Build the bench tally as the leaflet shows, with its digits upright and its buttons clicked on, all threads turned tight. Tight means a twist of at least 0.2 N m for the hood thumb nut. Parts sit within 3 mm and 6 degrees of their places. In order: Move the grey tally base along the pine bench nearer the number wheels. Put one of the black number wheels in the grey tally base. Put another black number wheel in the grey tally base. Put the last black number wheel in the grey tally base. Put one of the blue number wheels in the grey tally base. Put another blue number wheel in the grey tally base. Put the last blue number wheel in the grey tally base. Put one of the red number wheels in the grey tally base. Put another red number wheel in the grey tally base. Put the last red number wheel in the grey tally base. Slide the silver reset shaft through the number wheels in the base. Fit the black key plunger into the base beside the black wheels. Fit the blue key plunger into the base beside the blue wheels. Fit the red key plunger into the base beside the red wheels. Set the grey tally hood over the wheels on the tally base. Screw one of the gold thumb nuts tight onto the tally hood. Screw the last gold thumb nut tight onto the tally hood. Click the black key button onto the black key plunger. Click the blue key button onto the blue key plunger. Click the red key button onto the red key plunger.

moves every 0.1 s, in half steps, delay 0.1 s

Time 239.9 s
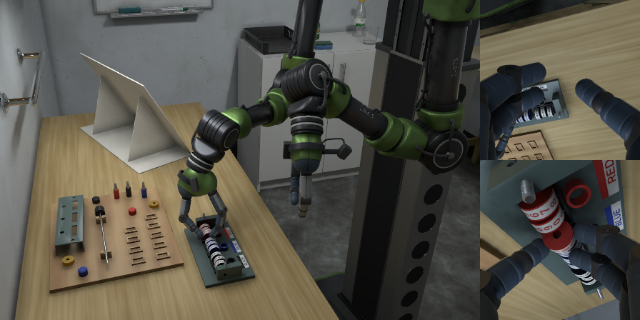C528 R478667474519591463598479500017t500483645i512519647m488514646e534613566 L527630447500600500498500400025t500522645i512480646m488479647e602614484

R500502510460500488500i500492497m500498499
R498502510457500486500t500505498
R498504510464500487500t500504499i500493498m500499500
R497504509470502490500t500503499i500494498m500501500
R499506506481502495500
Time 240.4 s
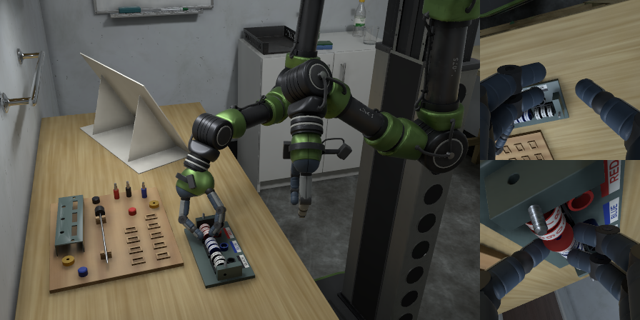C528 R477668475527576441596471507016t500483645i512518647m488513645e537614574 L527630448500600500498500400025t500522645i512480646m488479647e602614484

R501504504
R502504502
hold
hold
hold
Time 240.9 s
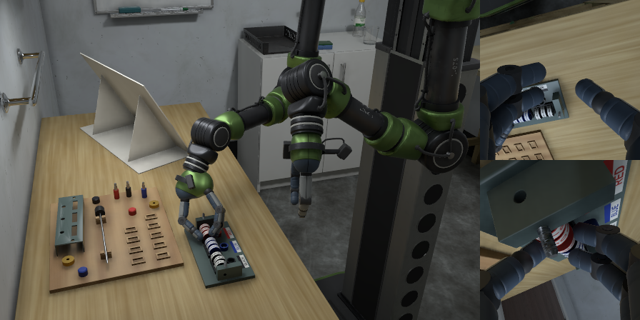C528 R477669476528571436595470508017t500483645i512518647m488514645e538614575 L527630447500600500498500400025t500522645i512480646m488479647e602614484

Rt500502500i500495499
Rt500501500i500498500
Rt500499500i500501500m500501500
Rt500498500i500502500m500502500
Rt500498500i500503500m500503500
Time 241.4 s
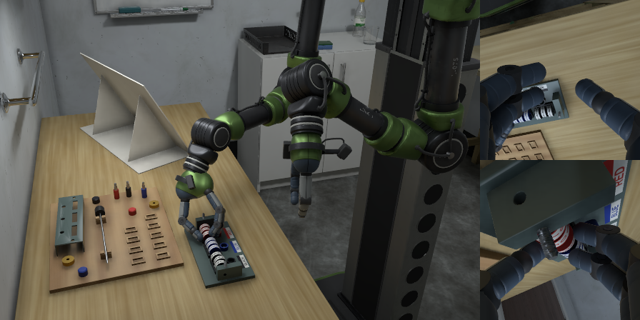C528 R477669476528571436595470508018t500482646i512519647m488514645e538614575 L527630447500600500498500400025t500522645i512480646m488479647e602614484

hold
Rt500499500i500500499m500502501
Rt500499500m500503501
Rt500499500m500503501
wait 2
R500494502
